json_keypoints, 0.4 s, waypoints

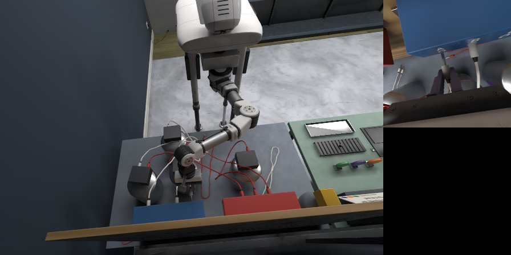R 857 -231 1066, 38 -1 -92, -1 -100 0, 15. Base. Camera 1056 -167 1910, -54 -3 -84, 8 99 -9
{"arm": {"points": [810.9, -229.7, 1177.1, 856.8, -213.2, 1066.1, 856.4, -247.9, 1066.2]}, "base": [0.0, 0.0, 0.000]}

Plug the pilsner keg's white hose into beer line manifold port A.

{"arm": {"points": [817.7, -229.3, 1177.0, 863.8, -219.9, 1066.1, 863.6, -240.4, 1066.2]}}
